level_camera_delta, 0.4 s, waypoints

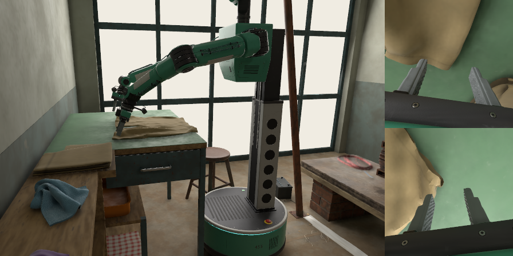R -509 366 1901, -26 96 -8, -95 -24 22, 45. L -375 379 1403, -36 93 -9, 27 0 -96, 64. Base. Camera 1225, 0 25 97, 100 -1 0

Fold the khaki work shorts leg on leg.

R500497489494534494500 L498510499 B500500500
